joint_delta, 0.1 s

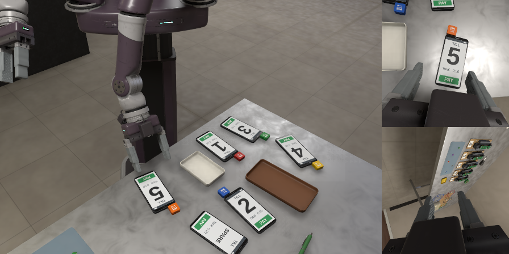R joints 33 0 42 119 -46 -31 -129, 435 -329 1165, 72 -2 -69, 39 84 39, 47. L joints -34 80 -10 91 88 -28 -32, 535 -9 926, 51 22 -83, 44 -90 3, 83. Torso joints 888. Camera 1180 5 1592, -76 11 -65, 13 99 1

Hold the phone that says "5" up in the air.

R499500500500501500500500 L464536498452519463477500
